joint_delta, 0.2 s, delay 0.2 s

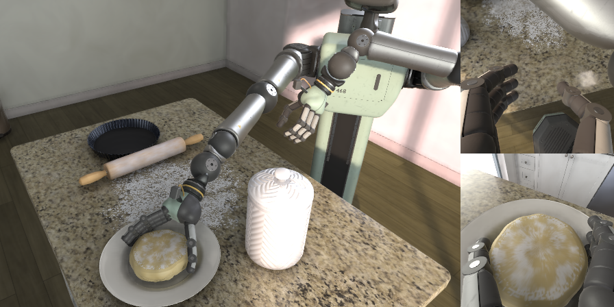R joints 91 15 -133 13 -17 7 -146, 970 -419 41, 89 -18 -43, -14 -98 13, 126, tips 0 -80 142, 23 78 144, 0 79 143, -23 80 143. L joints 112 5 -82 98 -66 -3 -138, 512 -207 141, 37 -53 -76, -82 -57 0, 58, tips 0 39 145, 23 -36 147, 0 -36 147, -23 -36 147. Torso joints 602. Camera 1489 -129 686, -81 -21 -55, -26 97 2

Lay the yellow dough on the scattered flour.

R505503479513505494514500t500507503i500491503m500492503r500493504 L500500500498500501499501t500500500i500500500m500500500r500500500 T499
